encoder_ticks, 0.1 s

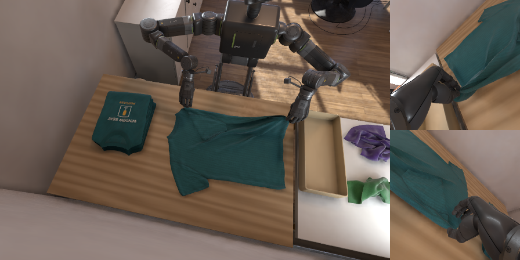R joints 104 70 -99 132 55 -68 66, 449 -245 87, 4 0 -100, 100 7 4, 34, tips 15 22 124, 21 72 125, 4 72 125, -12 72 122, -28 74 109. L joints 64 60 -36 120 63 -93 40, 477 282 147, -3 0 -100, -100 8 3, 0, tips 14 -42 124, 21 -55 127, 4 -54 126, -13 -47 121, -28 -49 109. Torso joints 209. Base. Camera 1037 -83 1070, -39 -9 -92, -21 98 -1
3228,2845,927,3548,2670,1279,2798,34,15,22,124,21,72,125,4,72,125,-12,72,122,-28,74,109,2776,2735,1637,3417,2762,995,2503,0,14,-42,124,21,-55,127,4,-54,126,-13,-47,121,-28,-49,109,209,0,0,2048

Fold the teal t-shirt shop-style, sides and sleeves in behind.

3193,2845,916,3542,2615,1308,2816,34,15,23,124,21,71,125,4,72,125,-13,72,122,-28,74,110,2777,2735,1637,3417,2763,994,2503,0,20,-79,104,19,-32,116,5,-43,120,-13,-47,121,-28,-49,109,209,0,0,2048
